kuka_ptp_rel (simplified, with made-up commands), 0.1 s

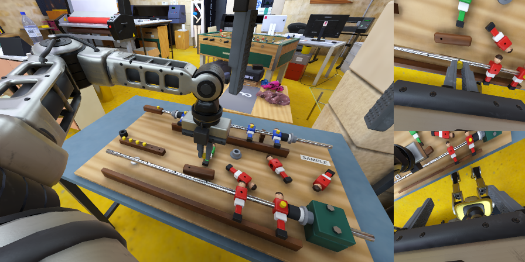R joints 139 8 -88 90 -41 97 -94, 277 37 417, 0 0 -100, 0 -100 0, 110. L joints 103 52 -102 121 96 -85 80, 373 186 158, 0 0 -100, 21 -98 0, 11. Torso joints 397. Base. Head 33 39. Camera 112 46 481, 65 42 -63, 54 -84 0

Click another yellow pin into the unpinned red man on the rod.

L: PTP_REL {A1 -0.75, A2 -4.76, A3 0.63, A4 -1.11, A5 -0.06, A6 0.46, A7 3.66}
L: GRIP(0.0)
